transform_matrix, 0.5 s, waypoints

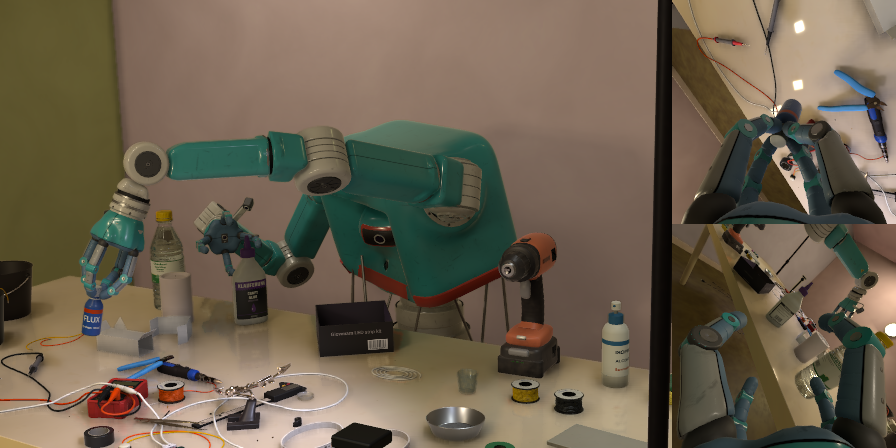R 396 -135 729, 17 98 -7, 99 -17 -1, 96, tips 0 -56 123, 53 0 123, 0 53 123, -53 0 123. L 774 305 795, 43 0 -90, -66 -69 -31, 10, tips 0 7 122, 12 0 122, 0 -16 123, -10 0 122. Camera 1139 1988 1238, -41 -89 -21, -90 43 -4
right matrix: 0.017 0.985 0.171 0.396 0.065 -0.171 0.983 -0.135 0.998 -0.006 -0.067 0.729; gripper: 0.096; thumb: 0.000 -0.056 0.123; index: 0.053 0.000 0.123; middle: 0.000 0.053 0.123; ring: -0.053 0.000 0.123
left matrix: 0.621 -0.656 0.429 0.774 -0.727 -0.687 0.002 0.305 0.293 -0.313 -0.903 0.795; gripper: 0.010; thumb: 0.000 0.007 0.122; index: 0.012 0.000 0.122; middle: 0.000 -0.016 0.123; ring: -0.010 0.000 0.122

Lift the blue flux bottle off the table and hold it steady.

right matrix: 0.174 0.974 0.144 0.384 -0.237 -0.100 0.966 -0.129 0.956 -0.202 0.214 0.745; gripper: 0.070; thumb: 0.000 -0.042 0.123; index: 0.040 0.000 0.123; middle: 0.000 0.040 0.123; ring: -0.040 0.000 0.123
left matrix: 0.224 -0.922 0.316 0.683 -0.956 -0.270 -0.111 0.226 0.188 -0.277 -0.942 0.864; gripper: 0.000; thumb: 0.000 -0.016 0.104; index: -0.023 -0.002 0.094; middle: 0.000 0.022 0.090; ring: 0.022 -0.002 0.096
